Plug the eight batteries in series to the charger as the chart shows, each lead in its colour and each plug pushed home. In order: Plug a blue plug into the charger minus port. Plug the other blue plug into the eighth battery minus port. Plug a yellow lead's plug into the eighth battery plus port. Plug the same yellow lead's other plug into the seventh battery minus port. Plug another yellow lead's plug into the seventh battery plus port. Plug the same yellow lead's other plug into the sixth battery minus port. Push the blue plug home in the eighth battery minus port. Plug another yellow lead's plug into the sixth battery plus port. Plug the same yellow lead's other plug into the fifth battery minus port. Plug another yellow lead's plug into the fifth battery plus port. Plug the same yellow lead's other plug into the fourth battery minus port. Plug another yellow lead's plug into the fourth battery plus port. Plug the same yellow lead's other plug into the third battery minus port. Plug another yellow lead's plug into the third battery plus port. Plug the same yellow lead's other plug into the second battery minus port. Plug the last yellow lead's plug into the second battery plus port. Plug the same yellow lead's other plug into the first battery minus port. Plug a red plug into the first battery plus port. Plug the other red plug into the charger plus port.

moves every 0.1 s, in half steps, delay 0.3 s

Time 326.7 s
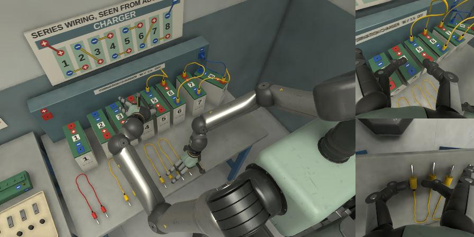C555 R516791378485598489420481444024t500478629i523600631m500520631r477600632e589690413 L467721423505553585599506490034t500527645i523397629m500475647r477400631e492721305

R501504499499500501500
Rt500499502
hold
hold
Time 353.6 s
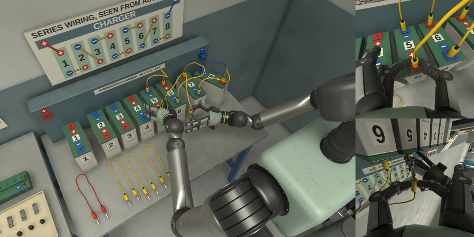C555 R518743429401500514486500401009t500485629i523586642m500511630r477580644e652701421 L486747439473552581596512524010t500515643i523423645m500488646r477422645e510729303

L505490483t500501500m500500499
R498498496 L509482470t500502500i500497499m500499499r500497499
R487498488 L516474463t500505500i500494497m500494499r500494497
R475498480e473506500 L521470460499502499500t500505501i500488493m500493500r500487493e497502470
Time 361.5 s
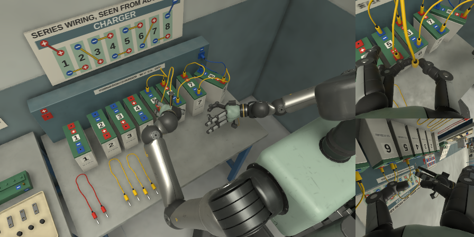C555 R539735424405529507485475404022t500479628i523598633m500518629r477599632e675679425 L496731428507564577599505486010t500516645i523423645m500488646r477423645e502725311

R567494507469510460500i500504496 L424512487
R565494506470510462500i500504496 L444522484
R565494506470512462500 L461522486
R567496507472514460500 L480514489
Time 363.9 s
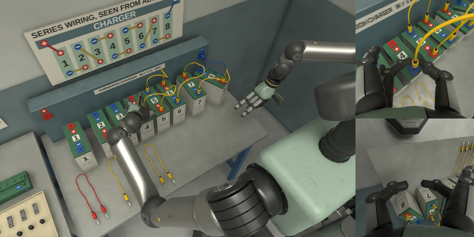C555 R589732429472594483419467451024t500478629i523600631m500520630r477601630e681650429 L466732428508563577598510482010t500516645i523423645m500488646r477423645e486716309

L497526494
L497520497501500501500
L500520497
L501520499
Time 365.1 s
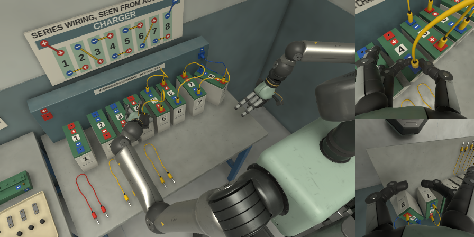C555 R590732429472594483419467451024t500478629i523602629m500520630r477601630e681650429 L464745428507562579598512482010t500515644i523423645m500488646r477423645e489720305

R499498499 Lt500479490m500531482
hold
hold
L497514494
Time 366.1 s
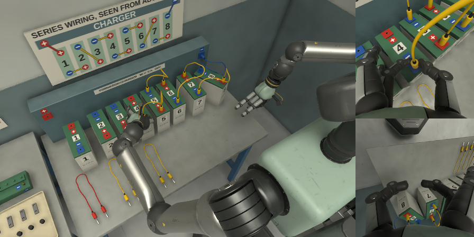C555 R590733429472594483419467451024t500478629i523602629m500520630r477601630e681650429 L464748428507561579598513482008t500514643i523423645m500489645r477422645e490720305

L500502497t500500501m500501500
L501502499t500501500m500499500
L500500497
L498488482t500501499m500500499
L499472463m500500499
L508462447t500504499i500498499m500496499r500498499
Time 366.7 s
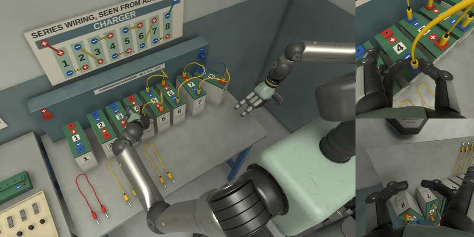C555 R589733429472594482419467451024t500478629i523602629m500520630r477601630e680650429 L465748428507562578598512482012t500516644i523423645m500487646r477422645e490720305

L517460437t500503500i500491495m500497500r500491495
L517460426501504499500t500507501i500486492m500493501r500486492
L512466413501508499500t500509501i500486492m500491501r500483490
L499490401504514496500t500507501i500488492r500487491e477476408
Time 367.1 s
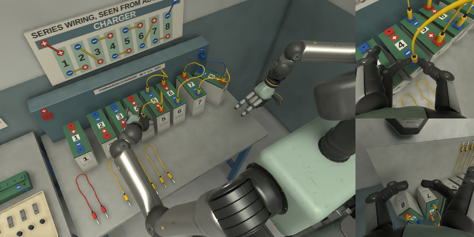C555 R589733429472594482419467451024t500478629i523602629m500520630r477601630e681650429 L465743422506562578598512482014t500517643i523422645m500486645r477422645e490720300

L493518396507520493500i500490493r500489491e479472399
L514552415507524493500i500492494r500495496
L543578439507524493500
L556584457507520493500i500496497
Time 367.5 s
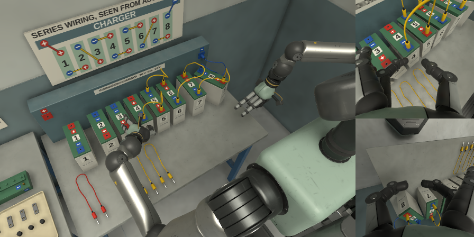C555 R589733429472594482419467451024t500478629i523602629m500520630r477601630e681650429 L467737404511561579597511477030t500525644i523408637m500477646r477404635e488719284

L552576467507516493500i500496497r500496496
L543560474506512497500
L529540480504510498500i500499499r500497497
L514518488r500497498
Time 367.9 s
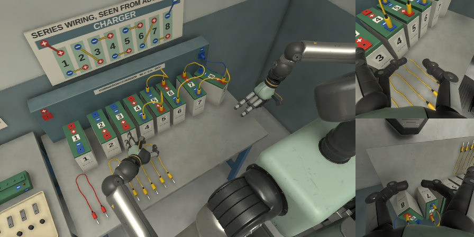C555 R589732429472594483419467451024t500478629i523602629m500520630r477601630e681650429 L474752389527556578592508462034t500526644i523400631m500475646r477400632e493719271

Lr500498498
Lr500497497
hold
L501498499 B500501500
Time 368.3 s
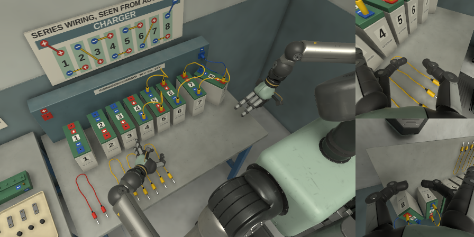C555 R589733429472594483419467451024t500478629i523602629m500520630r477601630e681650429 L481761385534553578589507456034t500526644i523398629m500475646r477400632e497720268

B500509500
B499523500
B499538499
B499550499
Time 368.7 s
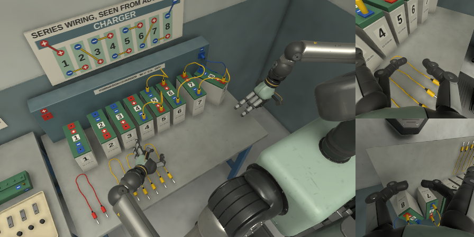C555 R589733429472594482419467451024t500478629i523602629m500520630r477601630e679650429 L481761385534553578589507456034t500526644i523398629m500475646r477398629e495720267

B499555500
B498554500
B498546499
L509496502500500500500 B499534499
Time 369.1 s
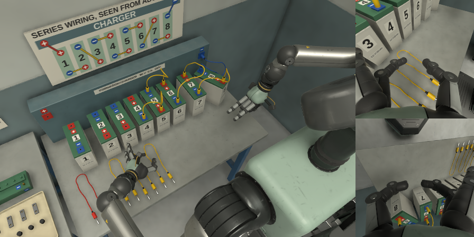C555 R578733421472594482419466451024t500478629i523602629m500520630r477601630e668650422 L469761378534553578589507456034t500526644i523398629m500475646r477397629e484720260

L510496504 B500518500
hold
hold
hold
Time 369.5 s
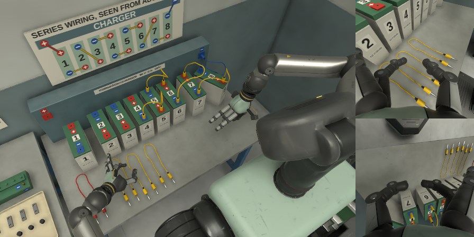C555 R559732409472595483419467451024t500478629i523602629m500520630r477601630e652650410 L451761366535552578589507456034t500526644i523398629m500475646r477397629e467720249

hold
hold
hold
hold
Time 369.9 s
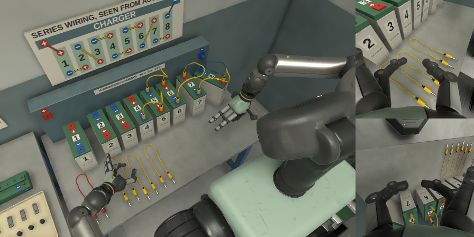C555 R560733410472594482419467451024t500478629i523602629m500520630r477601630e651650410 L452761367534553578589507456034t500526644i523398629m500475646r477397629e466720249

hold
R501502499
R491518492
R480540484501500499500
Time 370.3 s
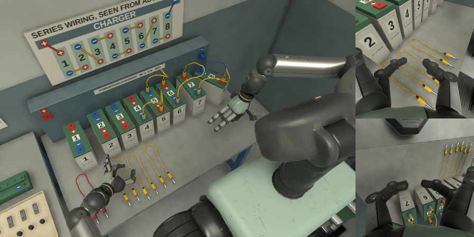C555 R559732409472594483419467451024t500478629i523602629m500520630r477601630e651650410 L451761366535553578589507456034t500526644i523398629m500475646r477397629e466720249

R466566474503498497500
R453582465504498496500
R439582457504498496500
R424572449504498496500
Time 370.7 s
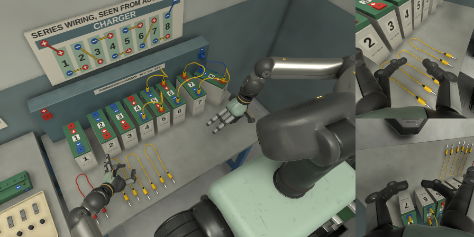C555 R557737408472595483419467451024t500478629i523602629m500520630r477601630e648652411 L451761366534553578589507456034t500526644i523398629m500475646r477397629e466720249

R413556441506498497500e389542523
R406544437506498497500e380534517
R401538436504498496500e373534508
R403536437e371534495
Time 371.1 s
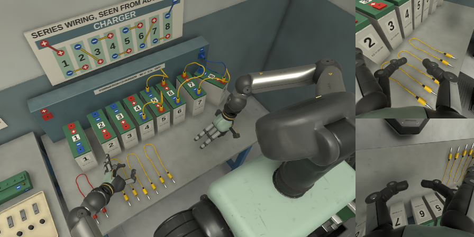C555 R544754399476596484419471449024t500478629i523602629m500520630r477601630e631662417 L451761366534553578589507456034t500526644i523398629m500475646r477397629e466720249

R403536437503498497500
R404538436506498497500
R404536436506498497500
R410538441503498497500
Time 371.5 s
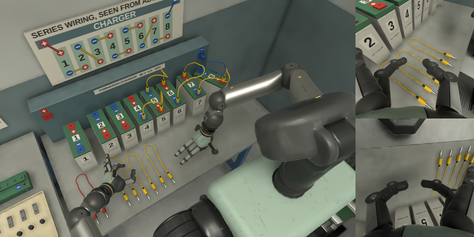C555 R521765384480597486419475447024t500478629i523602629m500520630r477601630e597672418 L451761366535553578589507456034t500526644i523398629m500475646r477397629e466720249

R430550455503500497500
R458562469
R481560485501500501500
R499546499
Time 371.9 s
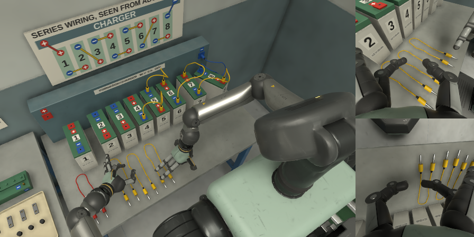C555 R500774372483598488419480445024t500478629i523602629m500520630r477601630e573679408 L451761366535553578589507456034t500526644i523398629m500475646r477397629e466720249

R504526501e497508494
hold
hold
hold
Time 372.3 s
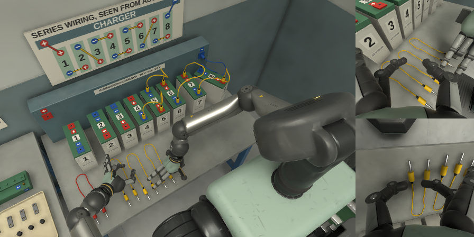C555 R496785369484598489418481446024t500478629i523602629m500520630r477601630e570684404 L451761366535553578589507456034t500526644i523398629m500475646r477397629e466720249

hold
hold
R504498501
R504498501
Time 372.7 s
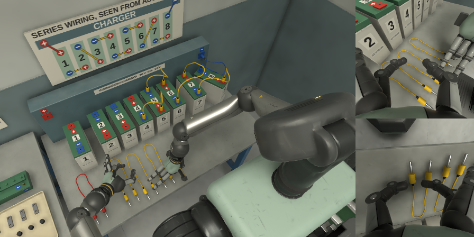C555 R496786369483598489418480445024t500478629i523602629m500520630r477601630e570684404 L451761366535553578589507456034t500526644i523398629m500475646r477397629e466720249

R504498501
hold
hold
R501510499500498500500
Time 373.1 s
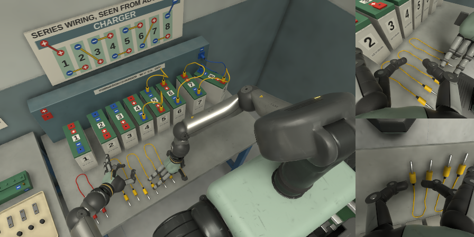C555 R496786369483598489419480445024t500478629i523602629m500520630r477601630e570684404 L451761366535553578589507456034t500526644i523398629m500475646r477397629e466720249

R500524497
R500528497
R501522499
R501520499
R501518499500500500500
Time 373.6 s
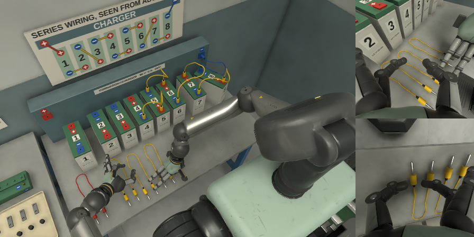C555 R496788369484598489419480445024t500478629i523602629m500520630r477601630e570685403 L451761366535553578589507456034t500526644i523398629m500475646r477397629e466720249

hold
hold
R504502498
Rt500499501
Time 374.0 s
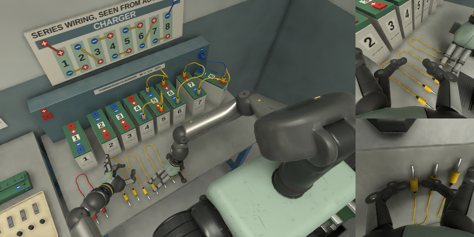C555 R496793369484598489419481445024t500478628i523602629m500520630r477601630e569688402 L451761366535553578589507456034t500526644i523398629m500475646r477397629e466720249

hold
R504500498t500499502
R504498498t500501501m500498500
Rt500504501m500495500
R503498500t500505500
Rm500495500
Rt500503500m500495500
Rt500503500m500495500
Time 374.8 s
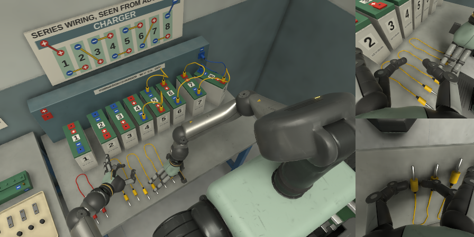C555 R496793369484598489419481445022t500479629i523602629m500519630r477601630e569688402 L451761366535553578589507456034t500526644i523398629m500475646r477397629e466720249

Rt500503500m500495500
Rt500500499m500497498r500501499
Rt500504497i500496504m500492495r500499501
Rt500507495i500494505m500487491r500495504
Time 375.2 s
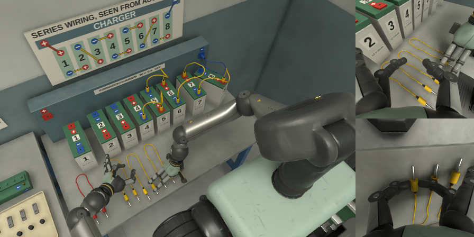C555 R496793369484598489419481445012t500483629i523602629m500513631r477601630e569688402 L451761366535553578589507456034t500526644i523398629m500475646r477397629e466720249

Rt500508495i500494505m500487492r500493506
Rt500509495i500494505m500486493r500493506
Rt500509496i500494505r500494505
Ri500493505r500494504
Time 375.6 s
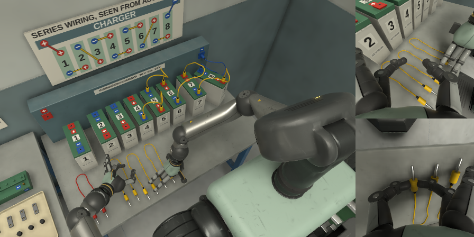C555 R496793369484598489419481445010t500484628i523600632m500511629r477600632e569688402 L451761366535553578589507456034t500526644i523398629m500475646r477397629e466720249

hold
Rm500486492
R503494500i500496502r500496502
R503476500i500495503r500495503
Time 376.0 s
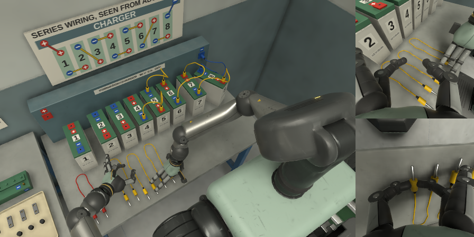C555 R496793369484598489419481445009t500484628i523591638m500511630r477590639e569688402 L451761366535553578589507456034t500526644i523398629m500475646r477397629e466720249

R501456499
R501440499499500501500i500495503r500495503
R503432500
R506420500496500504500e515460528
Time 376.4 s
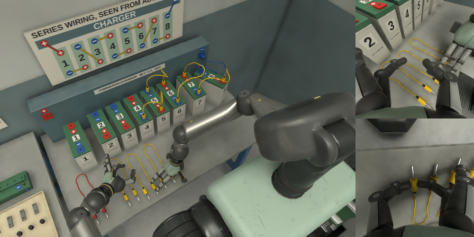C555 R496791369484598489419481445009t500484628i523587641m500511630r477587641e570687402 L451761366535553578589507456034t500526644i523398629m500475646r477397629e466720249

R506406500495502509500e527454533
R507396501492502512500e537454534
R508390500492502512500 L506498500500498500500
R508390500492502512500 L524504500499492501500
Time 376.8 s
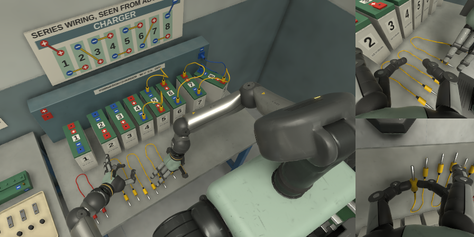C555 R496777369482598488419478445009t500484628i523583644m500511630r477582644e572680407 L451761366535553578589507456034t500526644i523398629m500475646r477397629e466721249

R507390498492502512500 L545510501499482501500
R508390500492502512500 L568514503499474501500
R510388498492502512500e533450520 L579516505499468501500
R510390498492502512500e530448517 L587516507499466501500
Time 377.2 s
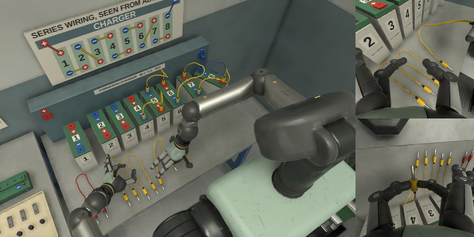C555 R497754369473595483421468448009t500484628i523582644m500511630r477582644e581671414 L452762366532553578590507458034t500526644i523398629m500475646r477397629e469721248

R507392498492502512500 L585516505500466500500
R506396500490502510500 L584518507501466501500
R506400500492502509500 L579518505501466501500
R506416500495502506500 L565514503501472501500
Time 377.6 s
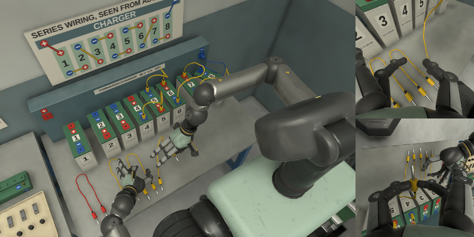C555 R499730369464591479423458451009t500484628i523582644m500511630r477582644e588660419 L468765367514554583597507479034t500526644i523398629m500475646r477397629e492726241

R501428499e506458503 L547510502501480501500
R500436497499500501500e506442503 L524506500501490501500e547490505
R497438497e506438500 Le516490504
R497440497e504446498
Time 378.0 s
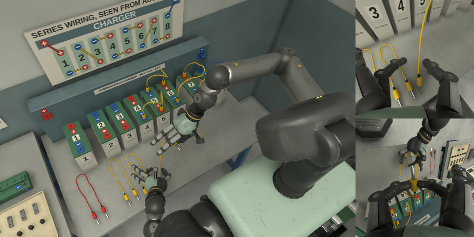C555 R500707369458587474426451455009t500484628i523582644m500511630r477582644e594649421 L485769369494553584600507503034t500526644i523398629m500475646r477397629e527725240

R501444499
R502446504e506460497
R499458510e511454497
R499488518
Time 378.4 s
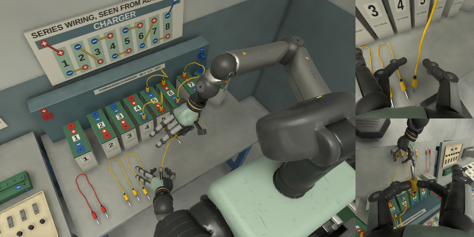C555 R499696369457587474426450455009t500484628i523582644m500511630r477582644e595640421 L486769369491553584600507506034t500526644i523398629m500475646r477397629e529724240

R498510526
R498512517
R500504506
L501498499
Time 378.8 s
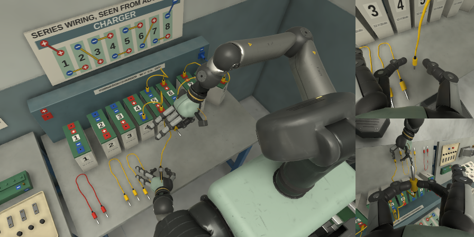C555 R499688372457587474426450455009t500484628i523582644m500511630r477582644e596632420 L486769369491553584600507506034t500526644i523398629m500475646r477397629e529724240

hold
hold
hold
R500498497
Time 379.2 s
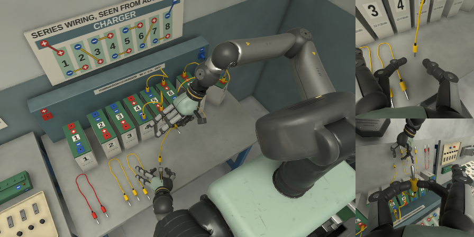C555 R499690374458587474426450455009t500484628i523582644m500511630r477582644e597633420 L486769369491553584600507506034t500526644i523398629m500475646r477397629e529724240

R498498496
hold
hold
hold
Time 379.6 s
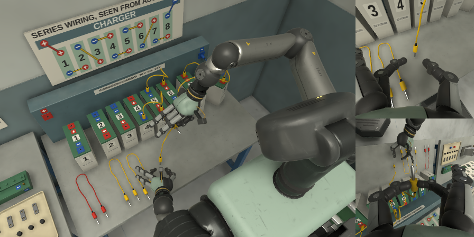C555 R499690374458587474426450455009t500484628i523582644m500511630r477582644e597633420 L486769369491553584600507506034t500526644i523398629m500475646r477397629e529724240

L500500511490496499500
L501500525480494501500
L500498541470494503500
L499500545463492501500
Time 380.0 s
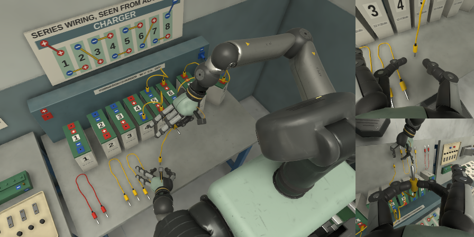C555 R499689374458587474426450455009t500484628i523582644m500511630r477582644e597633420 L486769369491553584600507506034t500526644i523398629m500475646r477397629e529724240

L499504545463492501500e485526581
L500508541469494501500e460526572
L498518534483496501500
L497524524494498500500
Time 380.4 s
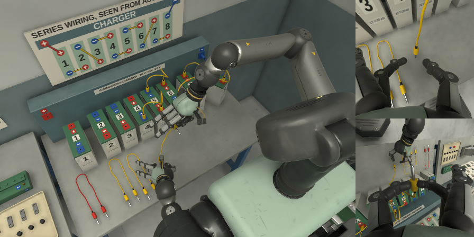C555 R499689374458587474426450455009t500484628i523582644m500511630r477582644e597633420 L486770377487569571599509509034t500526644i523398629m500475646r477397629e532727253

L498516511
L499504501500500500500
hold
hold
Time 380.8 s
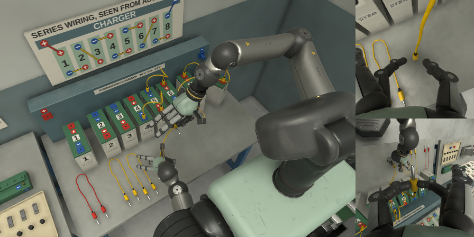C555 R498690374458587474426450455009t500484628i523582644m500511630r477582644e597633420 L486774384485578560599511510034t500526644i523398629m500475646r477397629e526731265

L499508501509502502500
L499518507516502504500
L499524513514502502500
L496520516
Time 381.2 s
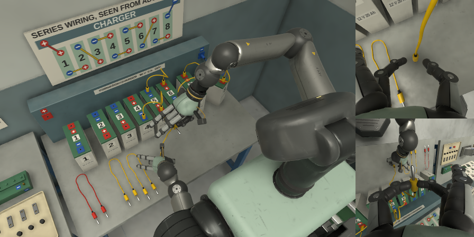C555 R499689374457587474426450455009t500484628i523582644m500511630r477582644e597633420 L486775385485578560599511510034t500526644i523398629m500475646r477397629e526731265

L496512510
L500504503
hold
Lt500499500m500501500
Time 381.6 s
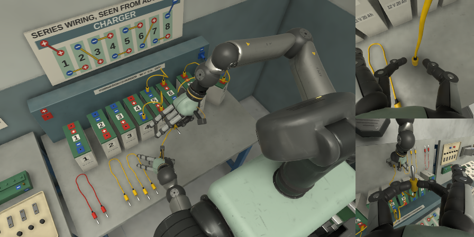C555 R499689374457587474426450455009t500484628i523582644m500511630r477582644e597633420 L485779388485573567599512510034t500526644i523398629m500475646r477397629e528731265

Lt500496500m500505500
hold
Lt500496500m500505500
Lt500496500m500505500
